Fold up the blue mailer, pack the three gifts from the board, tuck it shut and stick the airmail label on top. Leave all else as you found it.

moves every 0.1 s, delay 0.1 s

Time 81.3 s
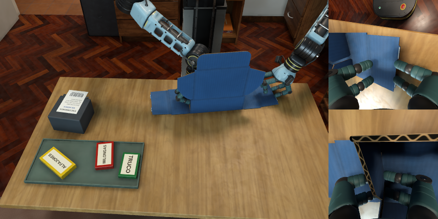C546 R519700447492600499599508508000t519493607i519507606m481506606r481492607e468609485 L597696455456589496589545508037t519527611i519474611m481473611r481528612e661610510

L495490499498501515500t500499499
L494489499498501515500r500497497
L493488499498500514500
L492488499499500514500
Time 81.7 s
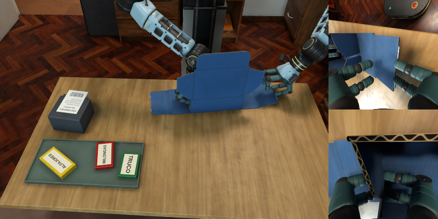C546 R519700448492600499599508508000t519493607i519507606m481506606r481492607e467609485 L596692454441581495580559506036t519526611i519474611m481473611r481527612e663610514

L492488499499500514500
L492491499499500510500t500501501
hold
Lt500502502
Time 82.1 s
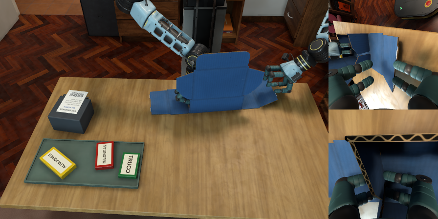C546 R519700448492600499599508508000t519493607i519506606m481506606r481492607e467609485 L595688454430571495571570506035t519525609i519474611m481473611r481526610e663611516

L495500500499500502500
Lt500503503
hold
hold
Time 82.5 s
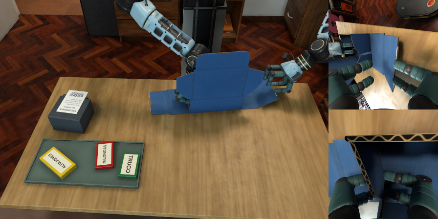C546 R519700448492600499599508508000t519493607i519506606m481506606r481492607e467609485 L595688454429570495570571505035t519525609i519474611m481473611r481526610e664612517

L493493500t500503503r500499499
L492486500499499502500
L489480499t500503503r500499499e503491501
L488477499499500502500t500503503
